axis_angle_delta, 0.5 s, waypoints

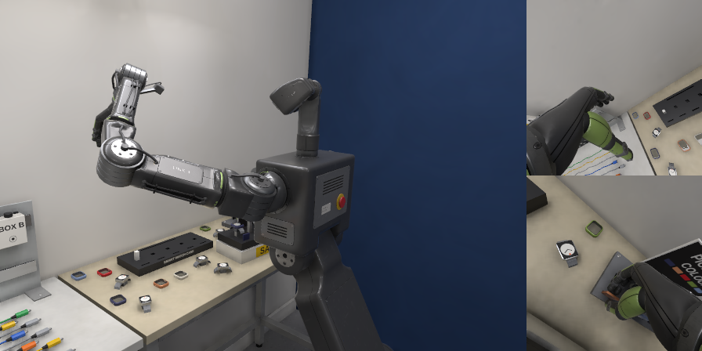R 534 -353 42, -26 0 -96, 96 -1 -26, 16, tips 15 32 124, 24 62 125, 6 62 125, -10 40 66, -21 40 59. L 498 289 462, 0 0 -100, -100 0 0, 96, tips 15 12 123, 21 -106 124, 4 -106 125, -13 -107 122, -28 -104 102. Base. Camera -532 947 657, 58 -78 -23, -80 -60 3

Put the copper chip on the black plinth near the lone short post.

right position: 0.0 0.0 0.0; gripper: 0.1; thumb: 0.0 0.7 0.0; index: 0.0 -0.9 0.0; middle: 0.0 -0.7 0.0; ring: 0.0 0.0 0.0; little: 0.0 0.0 -0.1
left position: 0.0 0.0 0.0; rotation: -1.00 -0.03 0.04 0.1
base: 0.0 0.0 0.0
